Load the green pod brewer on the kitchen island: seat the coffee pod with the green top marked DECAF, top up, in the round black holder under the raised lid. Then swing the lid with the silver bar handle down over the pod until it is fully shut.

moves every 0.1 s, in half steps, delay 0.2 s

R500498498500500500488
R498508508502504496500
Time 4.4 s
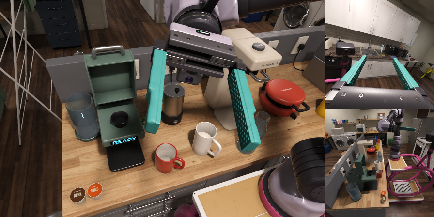C546 R510539275494507400402481504080e605511314

R492524522504512492500
R489540538506522488500
R485554550506528484500
R483560558508532482500
R483562562510532482500
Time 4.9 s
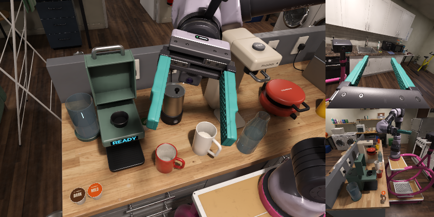C546 R508545282483511402402488515068e606510314

R487562562510532482500
R489564564510532482500
R489564564510532482500
R491566566510532482500
R491566568510532484500
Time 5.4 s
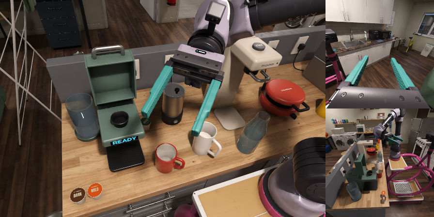C546 R504562299458522412410502543068e609510313

R493566568510532484500
R495568568510534484500
R495568570510534484500
R497568570510534484500
R497570570510534484500
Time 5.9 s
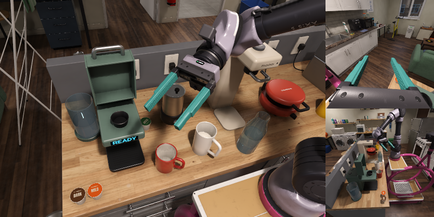C546 R502581318439537430428510568068e610510313

R497570570510534484500
R497570572508534484500
R497572572508534484500
R497572574510534486500
R497572572510534486500
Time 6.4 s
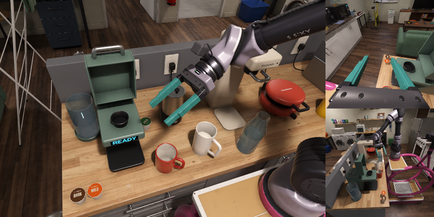C546 R501600338427551454454513588068e607510315

R499574572508534486500
R497574572508536486500
R495574572508536486500
R493574572506536486500
R493574572506534486500
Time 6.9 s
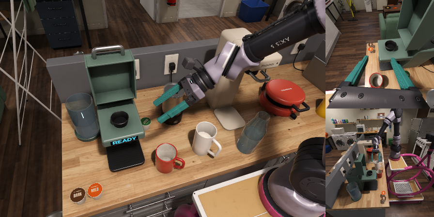C546 R501620358424563482486510598068e599511321

R491574570506534486500
R489574570506536486500e429520533
R487576568504536486500
R485576566504536486500
R485572564504534486500
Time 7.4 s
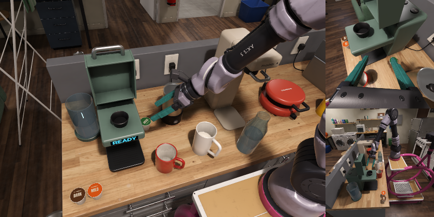C546 R498641378432572508519506598068e583515331

R485566558504530488500
R485552546504524490500
R489536532502518492500
R492520518502512496500
R496508508
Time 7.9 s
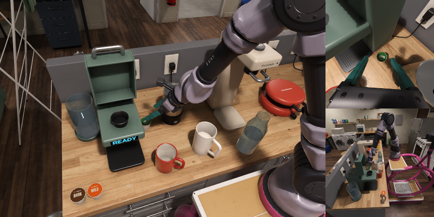C546 R495660394446580527546501589068e559525338

hold
R500498500
hold
hold
R500498498
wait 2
R500496496
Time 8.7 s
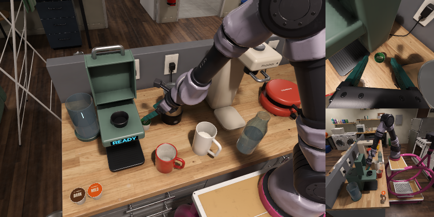C546 R494661395447580529548500588068e556526337

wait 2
R500500500
R494518504
R486538508500502500500
R478552512
R478558512
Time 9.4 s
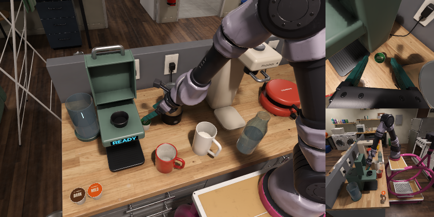C546 R493663395447580529548500588068e555527337

R484556510
R490548506500500500500
R494534502
R498524500
hold
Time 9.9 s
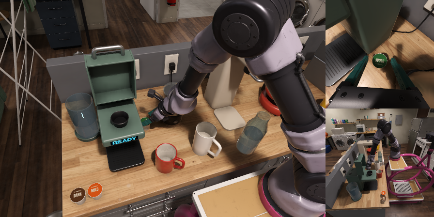C546 R488678398447580529548500588068e540539341

hold
R500496498
R500498498500500500474
hold
hold
hold
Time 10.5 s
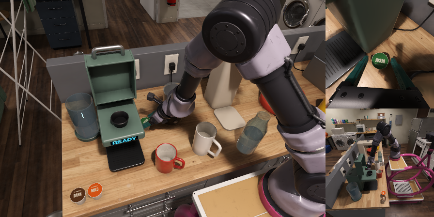C546 R488681398447580529548500588068e537542342

hold
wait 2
R502498500500500500496
hold
hold
R500498498
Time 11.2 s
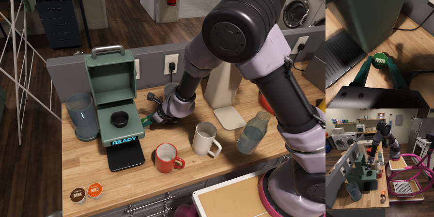C546 R488681398447580529548500588045e537542342

R504484496
R508462494
R514436488
R518416480500496500500
R519406474500494500500
R521404470
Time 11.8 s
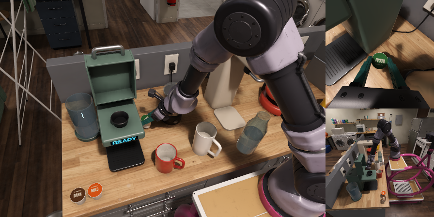C546 R490674397447580529548500588045e543536340

R519404466500502500500
R517406462500506500500
R513420466500506498500
R510444476500506498500
R508464484500506500500
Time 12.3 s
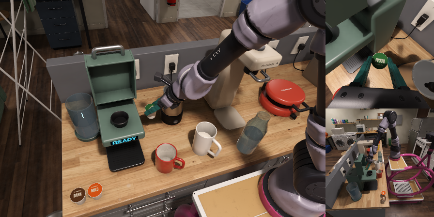C546 R495649389447580529548500588045e570519332

R506470484
R506468484500504500500
R506468484500504500500e546490505
R499454470500508500500e554488493
R495436452500514500500e555486465
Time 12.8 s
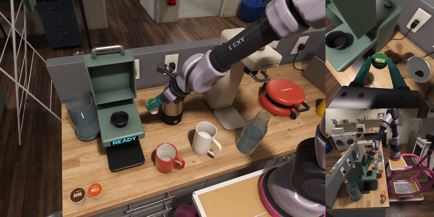C546 R497637385449580531552500585045e584514328

R485436428500516500500
R474450416500518500500
R464466415500520500500
R456478415500522500500
R454488421500522500500
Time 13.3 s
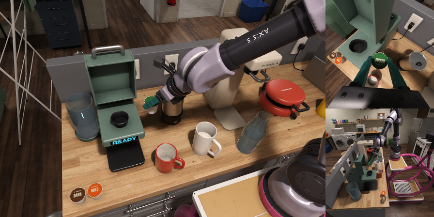C546 R494623370453580538562500578045e595511320

R459492429500520500500
R469494443500516500500
R477496458500512500500
R488496476500506500500
R494498488
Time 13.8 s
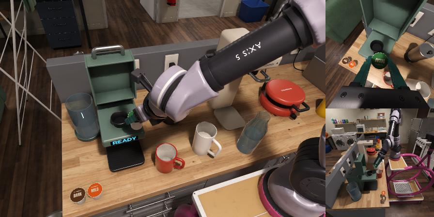C546 R484620351461580546576500565045e588513320

R500498496
hold
R502498500500502500500
hold
R500498498500500500500
